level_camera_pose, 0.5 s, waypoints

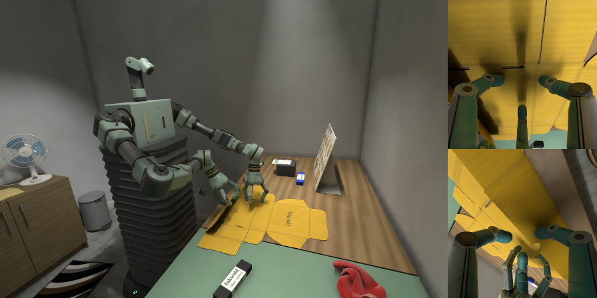R -5 504 848, 45 88 -15, 2 16 99, 40, tips 0 -27 133, 28 14 137, -23 13 132. L 107 540 909, -8 98 -19, 99 10 10, 66, tips 0 40 145, 35 -22 145, -37 -21 145. Base. Camera 561, -2 28 96, 100 7 0
R499626462545588485502516599040t500500500i500500500m500500500 L527635477492598481599510510066t500500500i500500500m500500500 B500500500

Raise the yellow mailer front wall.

R484614463550586503526482595042i501500499 L526639478491598480599511509087t500503501i528495502m499500500
